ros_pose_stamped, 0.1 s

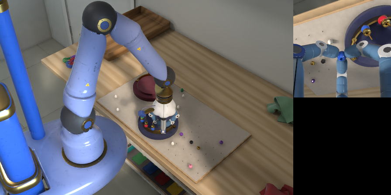R 370 -33 95, 1 0 -100, 56 83 0, 11, tips 0 -14 132, 12 6 132, -11 6 132. Base. Camera -158 -833 1141, 36 64 -68, 86 -50 -1
pose: {position: {x: 0.3701, y: -0.0334, z: 0.0948}, orientation: {x: 0.292, y: 0.956, z: -0.001, w: 0.005}}
gripper: {position: 0.0107}
thumb: {thumb_x: 0.0000, thumb_y: -0.0140, thumb_z: 0.1317}
index: {index_x: 0.0116, index_y: 0.0062, index_z: 0.1318}
middle: {middle_x: -0.0114, middle_y: 0.0061, middle_z: 0.1318}
base: {forward: 0.0000, left: 0.0000, turn_left: 0.000}

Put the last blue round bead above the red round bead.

pose: {position: {x: 0.3542, y: 0.0011, z: 0.1086}, orientation: {x: 0.212, y: 0.977, z: 0.002, w: -0.001}}
gripper: {position: 0.0000}
thumb: {thumb_x: 0.0000, thumb_y: -0.0097, thumb_z: 0.1293}
index: {index_x: 0.0047, index_y: 0.0027, index_z: 0.1276}
middle: {middle_x: -0.0044, middle_y: 0.0027, middle_z: 0.1276}
